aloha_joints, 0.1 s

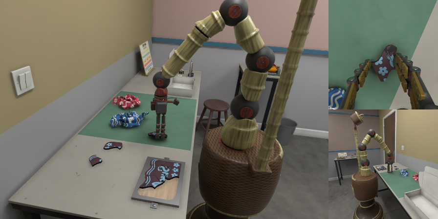R joints 5 -5 33 117 0 36 -19, 427 -34 42, 0 0 -100, -24 97 0, 60. Torso joints 118. Base. Camera 346 977 653, 5 -90 -43, -100 -8 5
[0.086, -0.090, 0.568, 2.039, -0.004, 0.620, -0.324, 0.46, 0.118, 0.000, 0.000, 0.000]

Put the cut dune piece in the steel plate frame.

[0.039, -0.111, 0.542, 2.036, -0.005, 0.672, -0.156, 0.45, 0.118, 0.000, 0.000, 0.000]
